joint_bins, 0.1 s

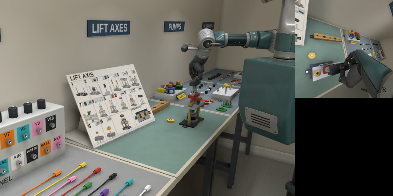R joints 113 45 -106 102 -104 86 -109, 570 -179 207, -17 -10 -98, 94 -30 -14, 8, tips 17 30 107, 18 61 108, 6 45 63, -10 43 57, -22 42 51. Torso joints 689. Base. Camera -406 837 504, 77 -57 -27, -58 -81 5

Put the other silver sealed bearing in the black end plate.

128 128 128 128 128 128 128 18 128 126 129 128 130 128 128 128 128 128 128 129 128 128 128 128 128 128 128
